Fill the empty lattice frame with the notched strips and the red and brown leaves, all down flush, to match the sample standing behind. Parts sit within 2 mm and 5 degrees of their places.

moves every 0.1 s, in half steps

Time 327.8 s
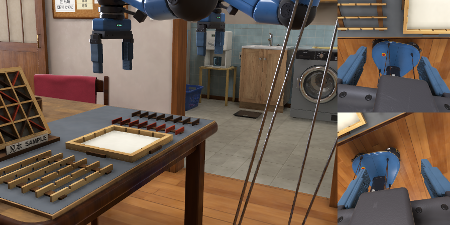C512 R533519567500600500563500578094e583484509 L461525499500600500563500578094e509480436

R500500500500500500460 L500500500500500500460
R501502494500490500460 L502500493500490500460
R504508486500476500460 L505502481500476500460
R506510476500468500500 L508504465500468500460
R507510471500464500500 L510506455500464500460
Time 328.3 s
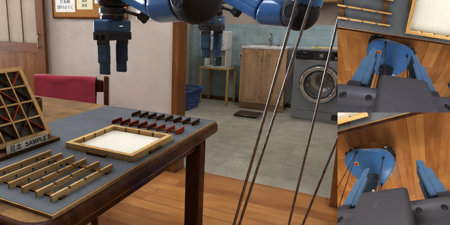C512 R533520563500600500547500588071e584485507 L463526494500600500547500588051e510482433

R509510467500462500460 L512506451500462500468
R509512467500462500462 L510506450500462500500
R509514467500462500500 L510506450500462500500
R507514468500462500500 L510508453500462500500
R507514468500462500500 L510508453500462500500
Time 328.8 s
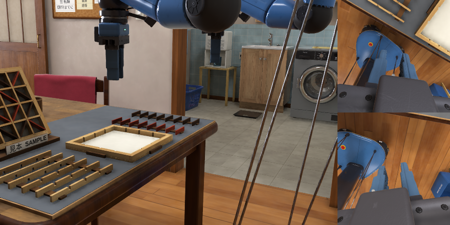C512 R536524554500600500512500599026e590487500 L465528480500600500512500599026e517485423

R509514467500462500500 L510506450500462500500
R508514465500462500500 L510506450500462500500
R508514465500464500500 L510506450500464500500
R509514467498462501500 L512508451500464500500
R507512468498462501500 L512508451499462498500
